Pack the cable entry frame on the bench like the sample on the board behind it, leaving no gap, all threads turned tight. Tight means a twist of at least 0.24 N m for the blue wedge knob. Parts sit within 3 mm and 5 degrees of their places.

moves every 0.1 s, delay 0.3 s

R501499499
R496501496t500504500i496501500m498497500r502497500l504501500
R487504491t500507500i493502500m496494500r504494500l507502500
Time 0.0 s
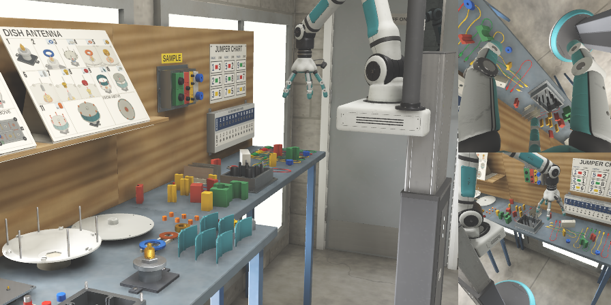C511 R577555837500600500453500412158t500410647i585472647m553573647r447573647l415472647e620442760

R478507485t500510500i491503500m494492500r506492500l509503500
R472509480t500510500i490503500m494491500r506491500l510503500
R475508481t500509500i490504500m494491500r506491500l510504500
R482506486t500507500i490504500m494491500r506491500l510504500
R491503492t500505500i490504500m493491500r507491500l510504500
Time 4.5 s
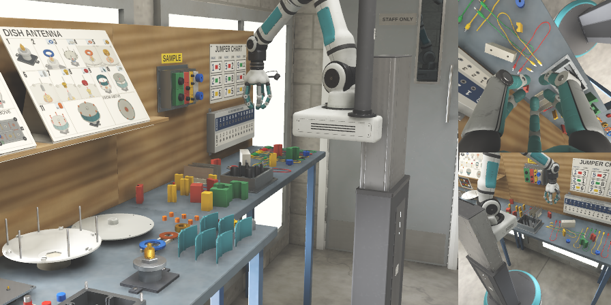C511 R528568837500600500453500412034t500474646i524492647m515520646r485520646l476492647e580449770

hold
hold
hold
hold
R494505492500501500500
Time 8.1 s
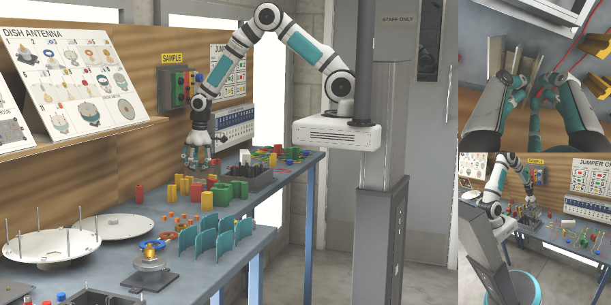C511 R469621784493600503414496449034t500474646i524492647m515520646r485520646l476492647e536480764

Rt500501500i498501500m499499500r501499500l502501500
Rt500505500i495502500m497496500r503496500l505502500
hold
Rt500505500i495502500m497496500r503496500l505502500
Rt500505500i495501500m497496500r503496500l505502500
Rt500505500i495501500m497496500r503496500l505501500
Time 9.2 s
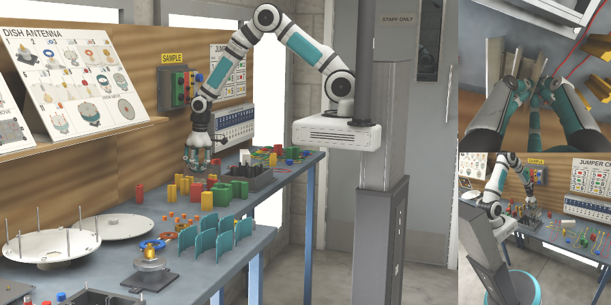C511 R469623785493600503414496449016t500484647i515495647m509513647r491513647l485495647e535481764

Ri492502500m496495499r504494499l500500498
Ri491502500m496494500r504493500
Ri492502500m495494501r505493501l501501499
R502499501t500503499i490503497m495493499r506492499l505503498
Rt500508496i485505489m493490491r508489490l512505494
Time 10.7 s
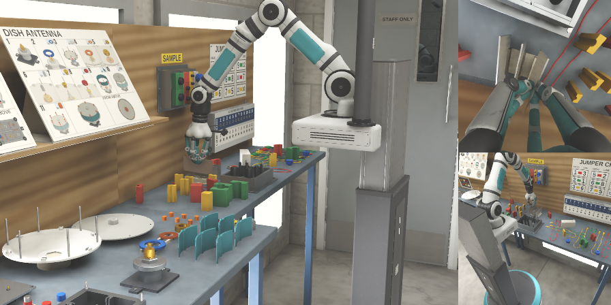C511 R469612785493600503414496449005t500486645i507498650m505508647r494507647l489494646e540476763

R533491506499500500500
R544496508498500500500
R551498509498499499500
R554499509497499499500
R554499509497499499500
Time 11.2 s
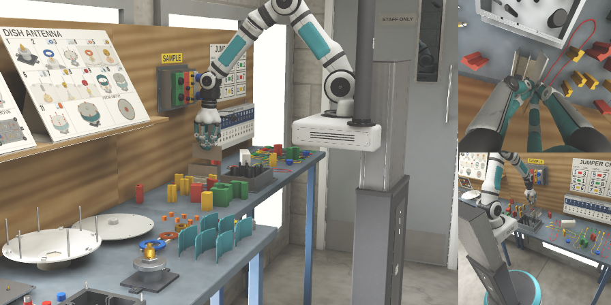C511 R480600787493600501414495449005t500486645i507498650m505508647r494507647l489494646e551467762

R553499509498499499500
R551499509498499499500
R544500508498499499500
R533502506i477507485l516510490
R520510503500500499500
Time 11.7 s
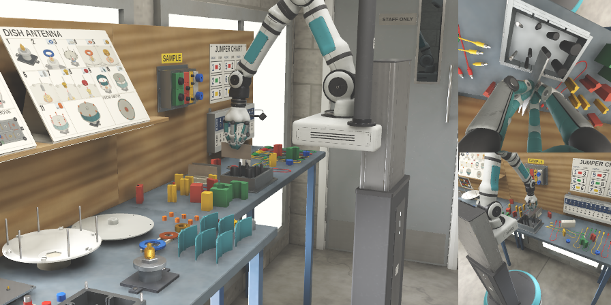C511 R509600791495600496415494448005t500486645i507498650m505508647r494507647l489494646e566459763

R510517501
R503518501
R501515500
R501508500
R502502500
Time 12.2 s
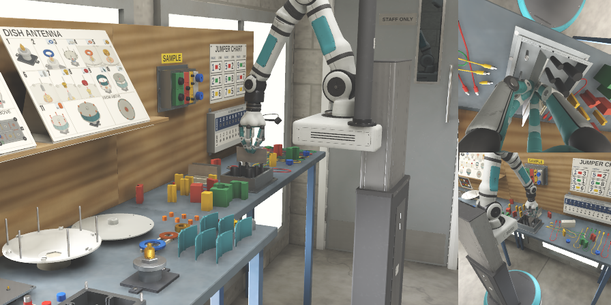C511 R521606794496600495415494447005t500486645i507498650m505508647r494507647l489495646e571458765

hold
hold
hold
R502500501497500499500
R503501502495501498500
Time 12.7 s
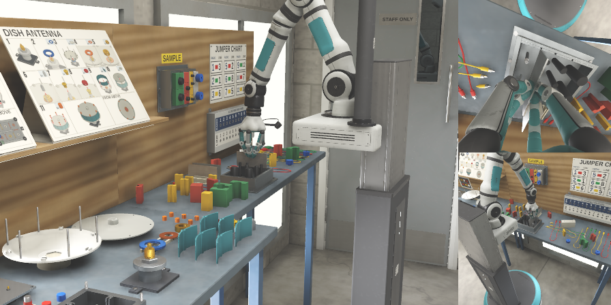C511 R522610794496600495415494447005t500486645i507498650m505508647r494507647l489495646e567459767

R502502502
R502502500499500499500l516511489
hold
R501500499
R500500499
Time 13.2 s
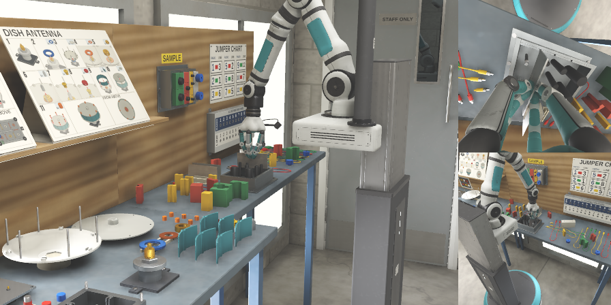C511 R522611794498600490415493448005t500486645i507498650m505508647r494507647l489495646e566461769

R500501499
R500501500501500502500
R500501500501500503500
R502500500501500503500
R503499501501500502500
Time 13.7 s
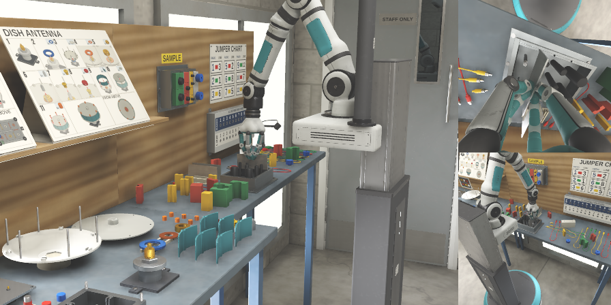C511 R522612793498600491415493448005t500487645i507498650m505508647r494507647l489495646e565461770

R503499501501500502500
R503500501
R503501500
R502501499
hold
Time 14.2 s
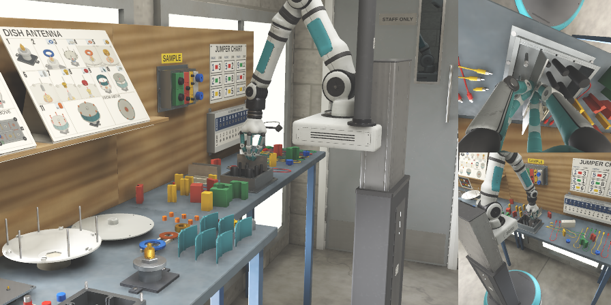C511 R522612794493600493415491448005t500487645i507498650m505508647r494507647l489495646e566461770

R501499499
hold
hold
hold
R502502500t500518488i466511474m483475476r518475476l525515479
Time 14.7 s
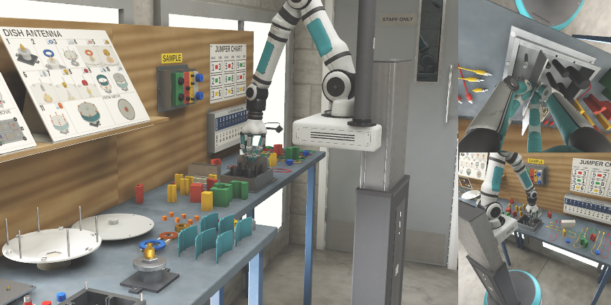C511 R522613793493600493415491448005t500487645i507498650m505508647r494507647l489495646e566461770

R502505500t500518489i469510477m484476479r517476478l524512481
R501505500t500506497i489504494m494491494r506491494l509505495
R501503500t500499500i501500499m501500500r500501500l499500500
Rt500499500i502499498m501501500r499501500l499500500
Rt500499500l499500500
Rt500499499i501499498m500500499r500500499l499500499
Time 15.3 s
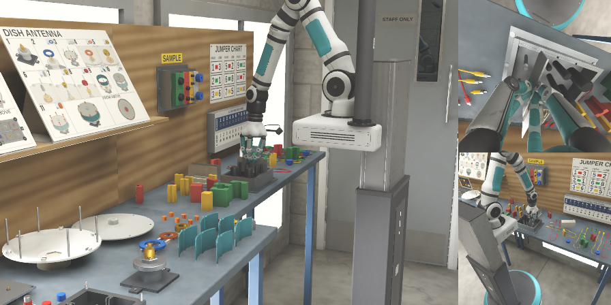C511 R522615793494600493415491448005t500487645i507498650m505508647r494507647l489495646e564462771

Rt500498499i501499498m500501499r499501499l498500499
Rt500498499i501499499
R501498500t500498500i502500499m502502499r499502499l499501500
R501491500t500499501i505499499m503503499r498503499
R499484500t500498501i506498499m504504499r497504499l498501500
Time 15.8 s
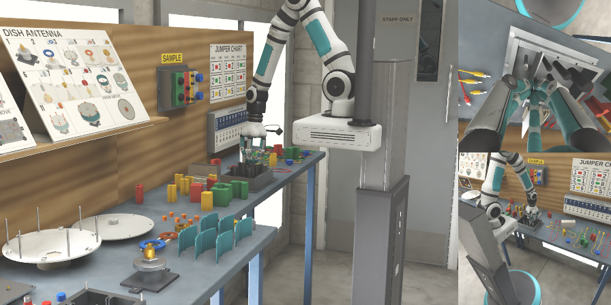C511 R522615793493600493415491448012t500484645i511496648m507511647r492510648l486494646e564462771

R490486500t500495501i509497500m505506500r496506500l494499500
R479492500501500501500t500492500i510497500m506507500r494508500l491498500
R465498500503500501500t500493500i508497500m505506500
R454501499503501501500t500497500r497505500
R449502499504501502500
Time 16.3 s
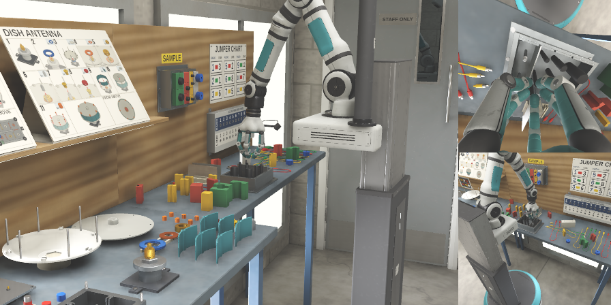C511 R519610793493600493415490448023t500479646i518494647m511515646r489515646l483494646e566460768

R448502499505501502500
R448502499504501502500
R450502499504500502500
R458502500503500502500
R467502500502500502500
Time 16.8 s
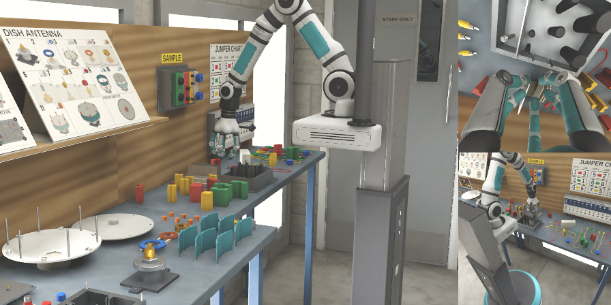C511 R492611793491600501414493449034t500475646i524492646m515520646r485521646l476492646e555466767

R479505500
R490509500
R497509500
R501507500
R502503501
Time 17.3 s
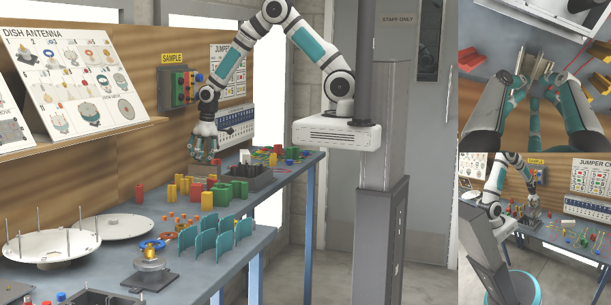C511 R473614793489599505415493449035t500475646i524492646m515520646r485521646l476492646e543474766

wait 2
R501499500
R501500500
R501504500500501500500
R501508501
R501511501
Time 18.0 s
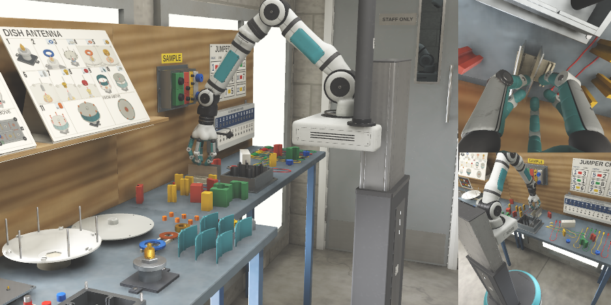C511 R473617793489599504415493449035t500475646i524492646m515520646r485521646l476492646e541476767

R501511501500500501500
R502507501
R503504501
R502501501
hold
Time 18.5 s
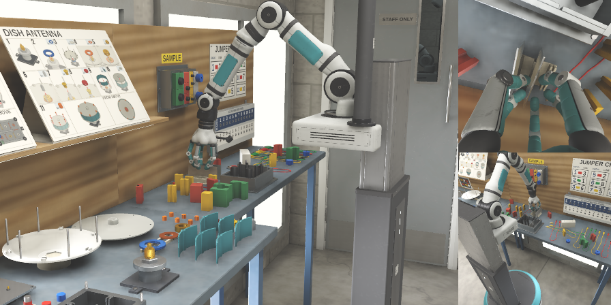C511 R473622793489599505414493449035t500475646i524492646m515520646r485521646l476492646e539479768

Rt500501500i499501500r501499500l501500500
Rt500504500i496502500m498497500r503496500l504501500
hold
Rt500504500i495501500r503496500l504501500
Rt500504500i495501500m497497500r503496500l504502500
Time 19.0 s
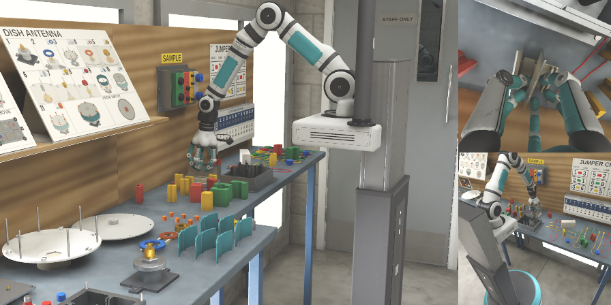C511 R473623793489599505414492449034t500475646i524492646m515520646r485520646l476492646e538479768

Rt500504500i495501500r503496500l504502500
Rt500504500i495502500m498497500r503496500l504502500
Rt500504500i495502500m498497500r503496500l505501500
Rt500504500i495502500m498497500r503496500l505501500
Rt500504500i495502500m498497500r503495500l505501500
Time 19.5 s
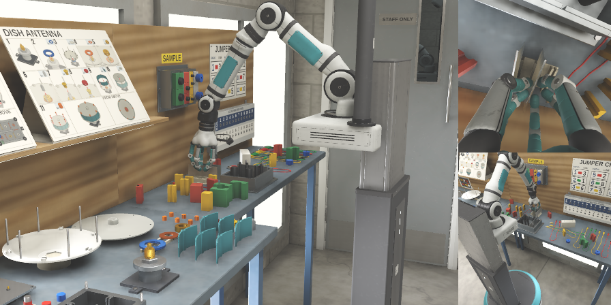C511 R473623793489599505414492449022t500482646i517494647m512516646r490515647l482495646e538479768

Rt500499500i494502499m497497500r503495499l505502499
Ri494501499m497497500r503494499l500500499
Ri493501499m497496500r503494499
Ri493501501m497496500r504493501
Ri493502501m497495500r504493501
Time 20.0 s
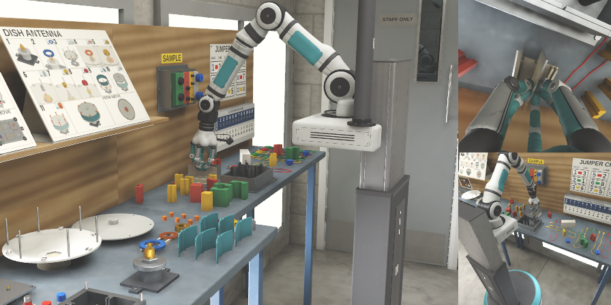C511 R473623793488599505414492449013t500484647i512497647m509513646r494511647l487495647e538479768

hold
Rm495493500
Rm494492500
Rt500506497i489504494m493491493r508490494l507504496
Rt500511495i482506489m489485487r512484489l514506492
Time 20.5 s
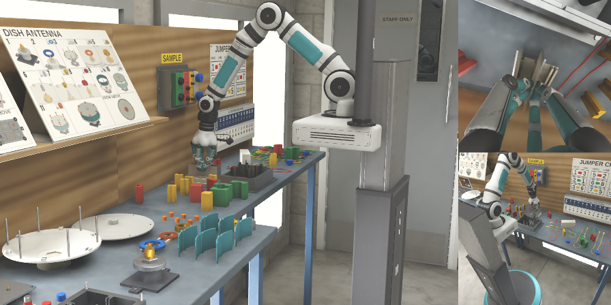C511 R473623793488599505414492449010t500482647i507498650m508511649r495506651l485493647e538479768

R501497501t500514492i477508484m487481481r516480484l518508488
R501487501t500513493i478508485m487482484l517508489
R501475501t500513493i477508486r515480485
R502464500
R503457500l515509491
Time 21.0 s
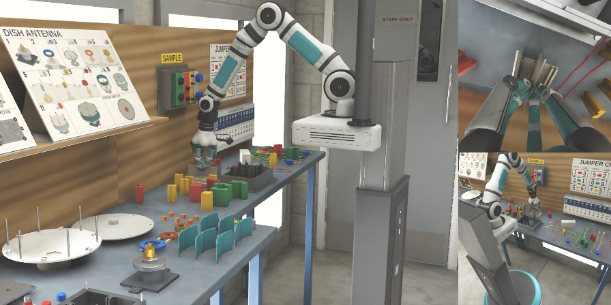C511 R473622793489599504414492449005t500484646i505498649m506509648r496504650l487493646e538479768

R507461499
R513470499
R525482497499500499500
R538492494498499499500t500511494r516480485l514510490
R548498493498499499500
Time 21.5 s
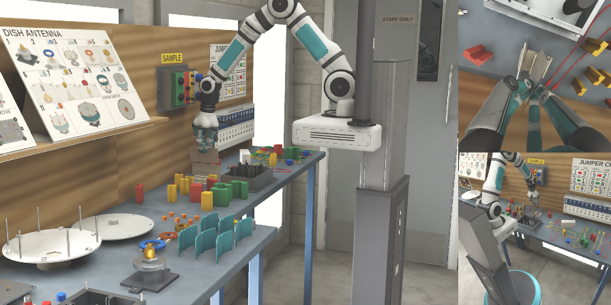C511 R475603793488599505414492449005t500485646i505498650m506509648r496504650l488493646e548469765

R553499492497499499500
R556499491497499499500
R555499492497499499500
R547499493497499499500
R536501495498499499500
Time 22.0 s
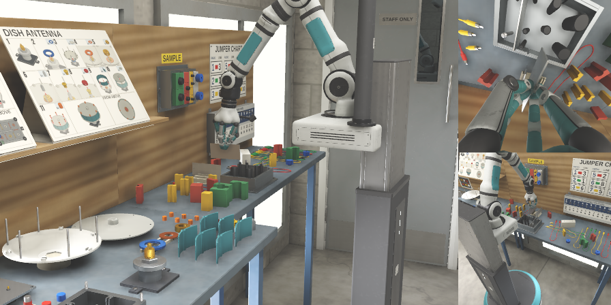C511 R498600789490599501415491449005t500485646i505498650m506509648r496504650l488493646e562460762

R523509497i476507485r515480485l513511491
R512517498
R505520499
R502516501500500499500
R501508501
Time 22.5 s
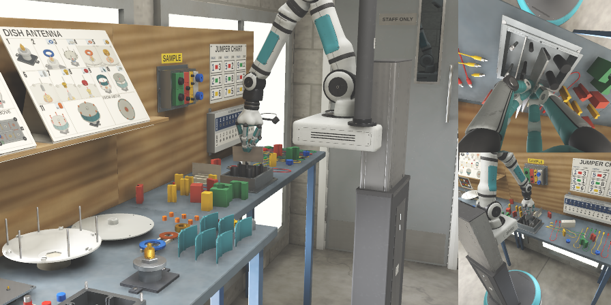C511 R518603786490599497415490448005t500485646i505498650m506509648r496504650l488493646e573456760

R501502500
hold
hold
hold
R502499500499500502500
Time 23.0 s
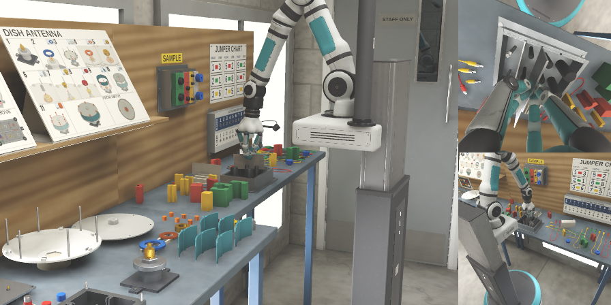C511 R518610786492600497415491447005t500485646i505498650m506509648r496504650l488494646e567458763

R503500500498500503500t501511494i475507484r516480485l512512491
R503500501
R502501501500500501500
R502501500500500501500
R501501499
R501500499
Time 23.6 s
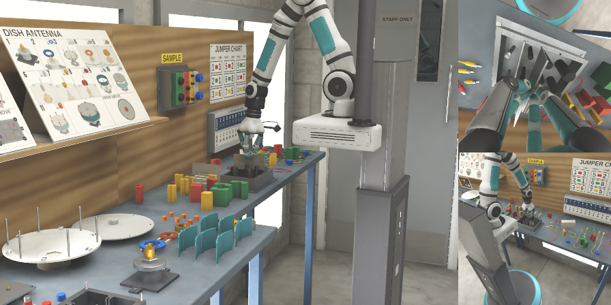C511 R519610786489599495416488448005t500485646i505498650m506509648r496504650l488494646e568458764

R500500499
R500501499500500501500
R501502500501500503500
R502501501501500503500
R503499501501500502500
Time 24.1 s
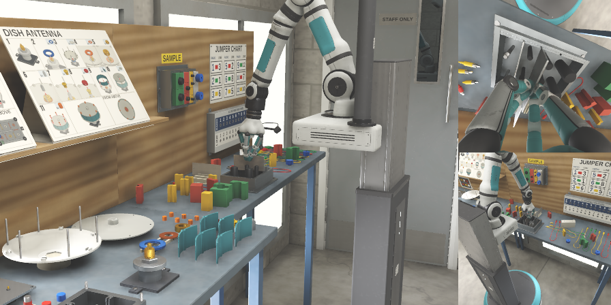C511 R518611785488599495416488448005t500485646i505498650m506509648r496504650l488494646e567459764

R503499501501500502500
R503500501t501511494r515480485l512513491
R502500500
R502501499
hold
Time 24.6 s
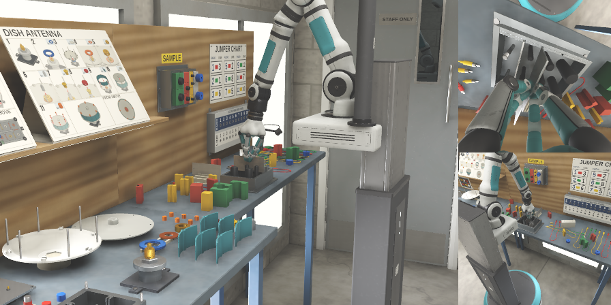C511 R519612786484599497416485447005t500485646i505498650m506509648r496504650l488494646e567459764

hold
hold
R501503500t501518489i464510472m482474476r522471474l521516483
R501507500t501518489i466510474m483476478r521473476l521514483
R501505500t500506497i488503493m494491494r508490494l508505495
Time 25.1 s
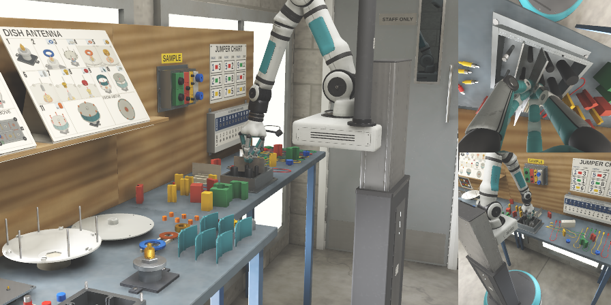C511 R519613785484599497416485447005t500485646i505498650m506509648r496504650l488494646e567459765

R501502500t500499500i501500500m500501500r500501500l499500500
Rt500499500i501500499m501501500r499501499
Rt500499500i502500498m501501500r499502498l499501500
Rt500500499i502500497m501501500r499502497l499501499
Rt500498499i503500498m502503501r499503498l497501500
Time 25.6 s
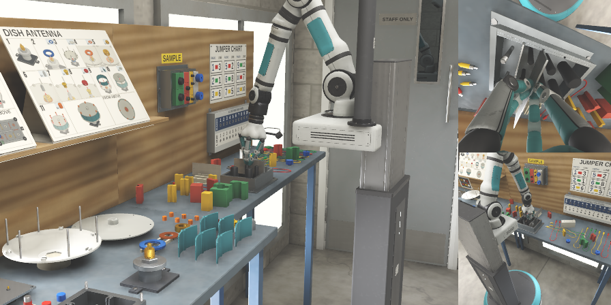C511 R519615786484599497416485447007t500483647i506497650m506509647r495505650l487492646e565460766

Ri502500499r499502499
R501498499m503504501
R501492500t500501500m503505502l500501500
R499486501t500500501i502500499m503505500r500502499l500500499
R492487504t500496500i508498499m505506499r496507499l496500500
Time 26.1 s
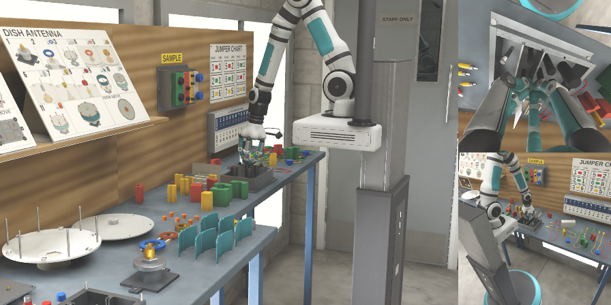C511 R519615785484599497416485447012t500481646i510496648m507510647r493508648l484493646e565460766

R483491507501500500500t500492500i514496499m506507499r492512499l492499500
R471497512502501500500t500492500r492512500
R461501515503501500500t500496500
R456502517503501500500
R455502517503501500500t500501500
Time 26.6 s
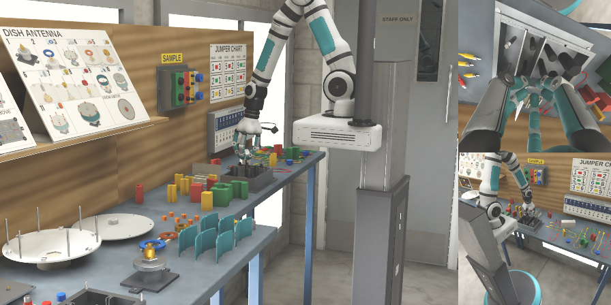C511 R513610787484599498416485447027t500476646i518494647m513518647r489514646l479493646e567459764

R454502517504501501500
R456502517504502501500
R464502514
R473502511
R484505507501500501500
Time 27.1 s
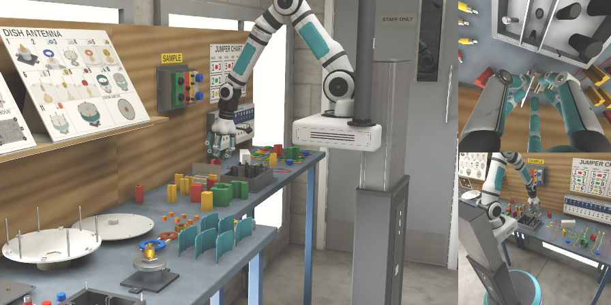C511 R488612797484599505415489449035t500474646i524492647m515520647r485521647l476492646e554467768

R492509504
R498509502
R500507501
hold
R502501500
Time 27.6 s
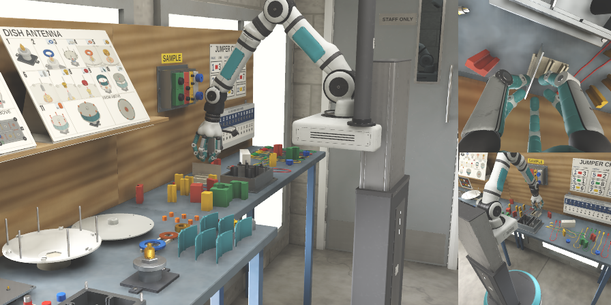C511 R477615801484598507414490449035t500474646i524492647m515520647r485521647l476492646e545473770

hold
hold
R501503500
R501508500
R501511500
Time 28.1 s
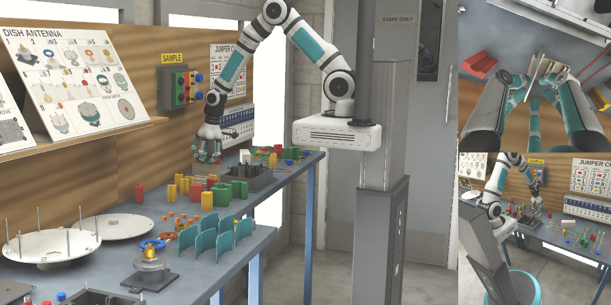C511 R477617801484598507415489449035t500474646i524492647m515520647r485521647l476492646e544475771

R501511500
R501508500
R501504501
hold
R502499501
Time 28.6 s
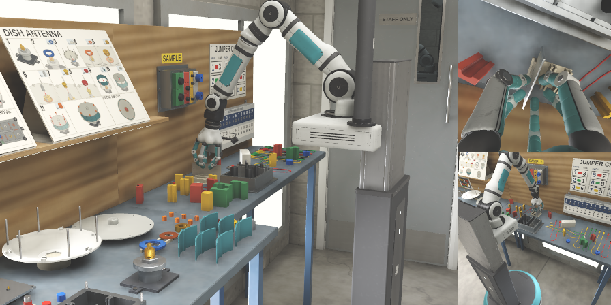C511 R477622801484598507415490449035t500474646i524492647m515520647r485521647l476492646e542477772

Rt500501501i498501500m498498500r502498500l501501501
Rt500504501i495502500m496496500r504495500l504502501
Rt500505500m496495500l504502500
Rt500506500i495502500m497495500r504495500l506502500
Rt500506499i494502499m497495499r504495499l506502499
Rt500505500i494502500m497495500r504495500l506501500
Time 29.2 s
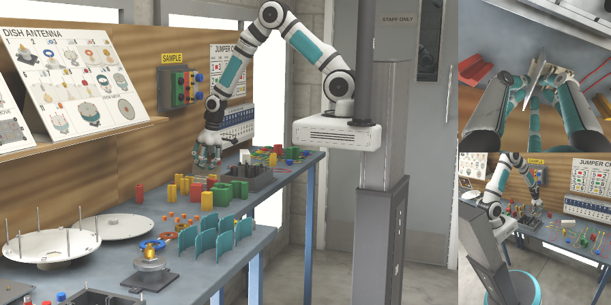C511 R477623801484598507415489449030t500476647i522493647m513518647r487519647l477493647e541478772

Rt500505500i495502500m496495500r503495500l506502500
Rt500505500i495501500m497496500r503495500l505501500
Rt500505500i494502500m496495500r504495500l506502500
Rt500500499i494501499m496495499r504494499l501500499
Rt500499499i493502499m496495499r504493499
